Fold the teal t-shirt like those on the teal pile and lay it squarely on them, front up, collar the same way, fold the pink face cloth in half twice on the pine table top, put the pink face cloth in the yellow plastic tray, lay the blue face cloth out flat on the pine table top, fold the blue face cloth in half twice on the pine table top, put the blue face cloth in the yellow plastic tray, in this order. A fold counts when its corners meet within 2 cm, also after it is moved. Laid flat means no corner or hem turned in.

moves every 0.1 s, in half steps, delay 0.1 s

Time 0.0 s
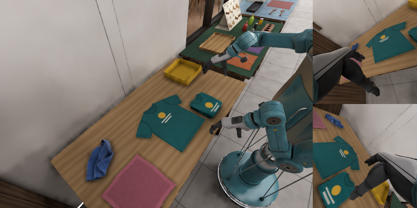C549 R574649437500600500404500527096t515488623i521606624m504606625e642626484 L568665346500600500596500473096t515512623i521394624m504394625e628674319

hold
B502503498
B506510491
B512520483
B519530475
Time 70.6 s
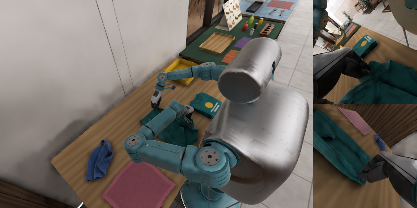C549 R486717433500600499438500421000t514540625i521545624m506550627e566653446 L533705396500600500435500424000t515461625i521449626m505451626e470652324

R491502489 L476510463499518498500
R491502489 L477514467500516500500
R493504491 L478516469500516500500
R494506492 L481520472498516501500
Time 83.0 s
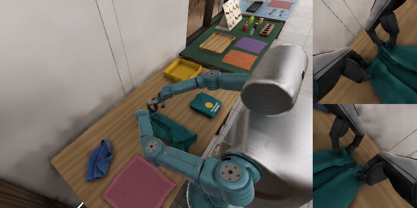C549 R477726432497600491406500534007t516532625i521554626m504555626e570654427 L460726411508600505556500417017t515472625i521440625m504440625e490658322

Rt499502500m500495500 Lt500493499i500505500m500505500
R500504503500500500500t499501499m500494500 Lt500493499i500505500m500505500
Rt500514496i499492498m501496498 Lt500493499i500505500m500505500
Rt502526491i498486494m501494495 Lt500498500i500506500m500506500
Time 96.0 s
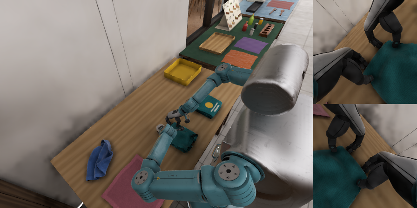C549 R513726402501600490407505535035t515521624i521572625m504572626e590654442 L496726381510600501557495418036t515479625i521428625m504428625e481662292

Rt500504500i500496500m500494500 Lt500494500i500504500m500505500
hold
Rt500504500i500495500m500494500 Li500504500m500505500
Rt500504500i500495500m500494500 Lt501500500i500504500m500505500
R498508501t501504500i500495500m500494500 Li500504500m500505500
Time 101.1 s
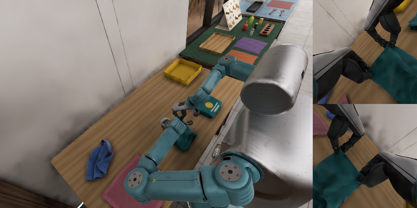C549 R520700396497600493407500536003t516529624i522547625m506546625e593644446 L503700375507600504558500418003t516471624i521453625m504454625e477653289

R511460491 L510462490e492478503
R511460491 L511462491e492476506
R514460492503500500500 L511458491500500503500
R514458492 L513456490
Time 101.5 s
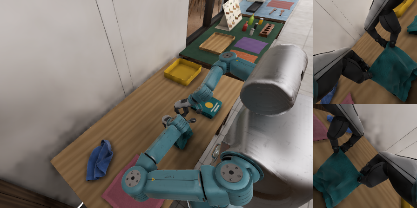C549 R523691395497600493407499536003t516529624i522547625m506546625e592639447 L506692373506600505558501418003t516471624i521453625m504454625e475649290

R511456491501500502500 L513458490
R511458491 L509458493
R508460494 L508460494
R505462496 L505462496501500502500
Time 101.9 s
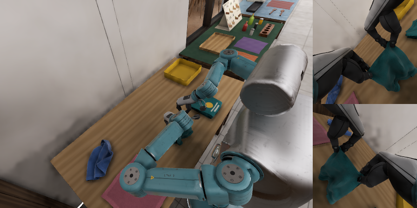C549 R525682393496600494407498536003t516529624i522547625m506546625e592635448 L508682371505600505558501418003t516471624i521453625m504454625e474645291

R502466499 L500466497
R498468501 L497468500
R494470505e501476502 L494470505
R490470510e500474500 L489472509
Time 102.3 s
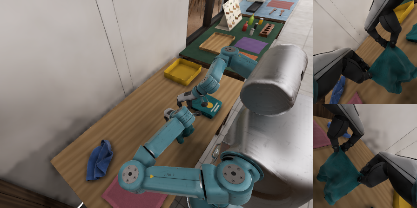C549 R525675392496600494407498536003t516529624i522547625m506546625e591631448 L508675371504600506558502418003t516471624i521453625m504454625e473641293

R486472514 L484472512e496478501
R481474515 L481476515e496478501
R478476517 L478476517
R476480519 L475478517
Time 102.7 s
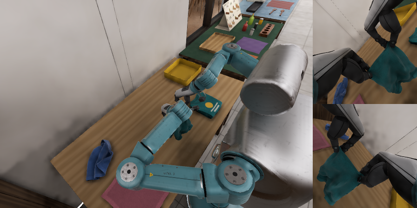C549 R522669395496600494407498536003t516529624i522547625m506546625e591626448 L505669374504600505558502418003t516471624i521453625m504454625e473637294

R482484516 L480484513
R492492509 L491494507
hold
hold
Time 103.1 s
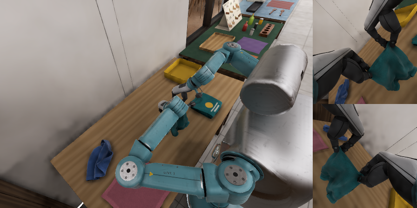C549 R519666398496600494407498536003t516529624i522547625m506546625e591624448 L502667376504600505558502418003t516471624i521453625m504454625e473635294

R500502500 L499500498
hold
hold
hold
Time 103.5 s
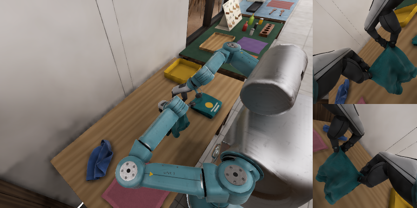C549 R519667398496600494407498536003t516529624i522547625m506546625e591624448 L502667376504600506558502418003t516471624i521453625m504454625e473635294

B500498500
B500492500
B499482500
B498470500
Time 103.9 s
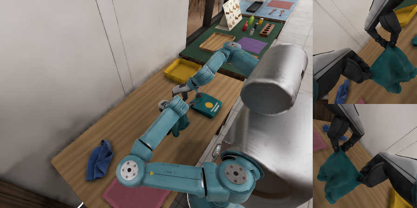C549 R520667399496600495407498536003t516529624i522547625m506546625e592624449 L503667377504600506558502418003t516471624i521453625m504454625e473635295

B498460500
B498451501
B497445501
B496440501
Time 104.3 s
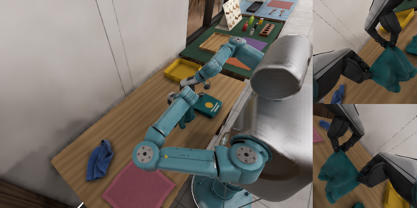C549 R532667413496600494407498536003t516529624i522547625m506546625e603624462 L515667392504600506558502418003t516471624i521453625m504454625e484635308

B496437500
B497435500
B497436501
B497439501
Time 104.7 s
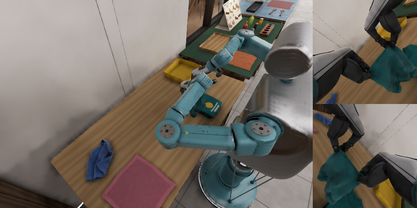C549 R551667435496600494407498536003t516529624i522547625m506546625e621624483 L534667413504600506558502418003t516471624i521453625m504454625e503635329

B497444501
B497450500
B497457500
B498466500
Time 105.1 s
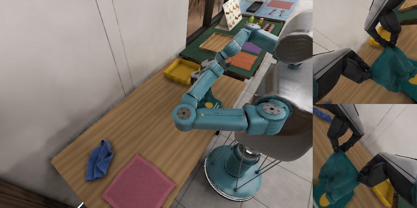C549 R567667453496600494407498536003t516529624i522547625m506546625e638624502 L550667432504600506558502419003t516471624i521453625m504454625e520635348

B499476501
B499487501
hold
hold
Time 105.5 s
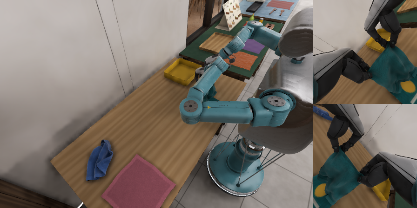C549 R573667460496600494407498536003t516529624i522547625m506546625e645624511 L557667438504600505558502419003t516471624i521453625m504454625e528635356

hold
hold
hold
hold
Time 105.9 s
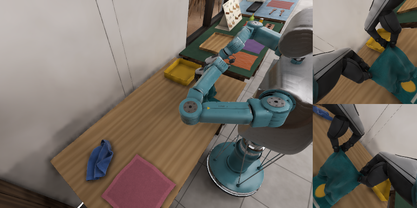C549 R573667459496600494407498536003t516529624i522547625m506546625e645624510 L556667438504600506558502419003t516471624i521453625m504454625e527635356

hold
R500500500 L500500500
hold
hold
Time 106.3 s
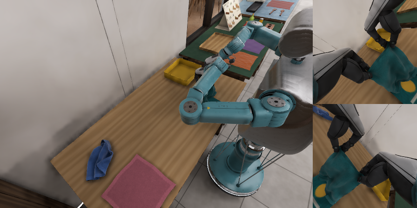C549 R573667459496600494407498536003t516529624i522547625m506546625e645624510 L556667438504600506558502419003t516471624i521453625m504454625e527635356

hold
hold
hold
hold
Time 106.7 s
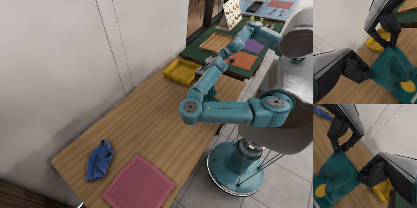C549 R573667459496600494407498536003t516529624i522547625m506546625e645624510 L556667438504600506558502419003t516471624i521453625m504454625e527635356

hold
R498500501 L498500501
R495500504 L495500504 B498500500
R492500506 L492500506 B495500500
R492500509 L489500506 B493500500
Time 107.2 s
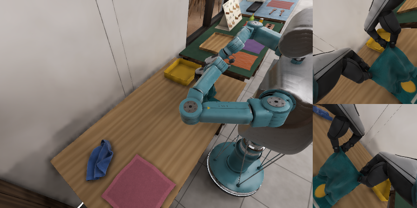C549 R572667460496600494407498536003t516529624i522547625m506546625e645624510 L556667438504600506558502419003t516471624i521453625m504454625e528635356

R490498510 L488498507 B492500500
R484500512 L484500512 B490501500
R481500515 L479500516 B489501500
R479500516 L478500514 B487500500
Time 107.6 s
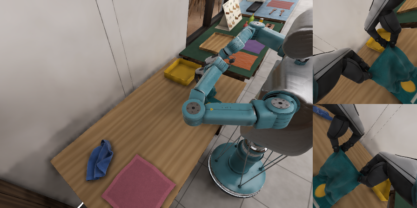C549 R573667460496600494407498536003t516529624i522547625m506546625e648625508 L556667438504600506558502419003t516471624i521453625m504454625e531635354

R478500517 L478500517 B486500500
R478500520 L476500518 B485500499
R475498520 L473500518 B485500499
R475498520 L475500520 B485500500
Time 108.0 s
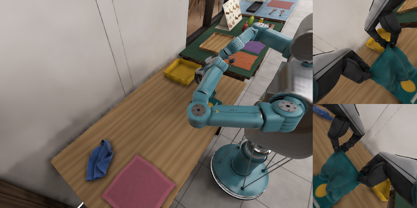C549 R573667459496600494407499536003t516529624i522547625m506546625e652625503 L556667438504600505558502419003t516471624i521453625m504454625e535635351

R475500520 L475500520 B485500500
R475500520 L475500520 B485500500
R476500518 L476500518 B486500500
R478498517 L478500517 B487500500
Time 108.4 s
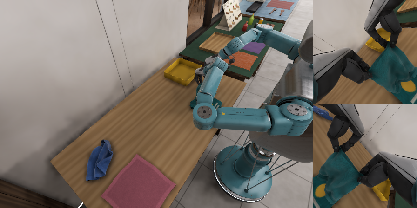C549 R573667459496600494407499536003t516529624i522547625m506546625e656626499 L556667438504600505558502419003t516471624i521453625m504454625e541635349

R479498516 L478500514 B488500500
R481500515e496494498 L483498514 B489500500
R484500512 L486498511 B491500500
R487498510 L486500508 B493500500
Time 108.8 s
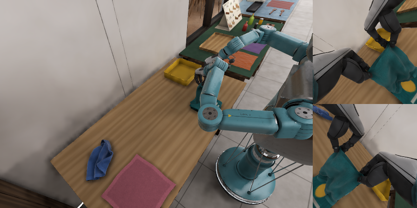C549 R573667459496600494407499536003t516529624i522547625m506546625e658626495 L556667438504600506558502419003t516471624i521453625m504454625e546635347

R491500507 L489500506 B494500500
L494500505
R498500501
hold
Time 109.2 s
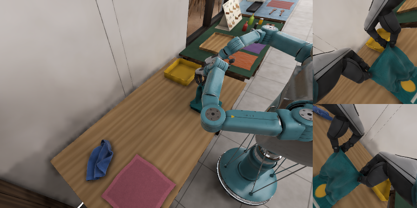C549 R573667459496600494407498536003t516529624i522547625m506546625e660625493 L556666438504600506558502419003t516471624i521453625m504454625e548635346

hold
hold
hold
hold
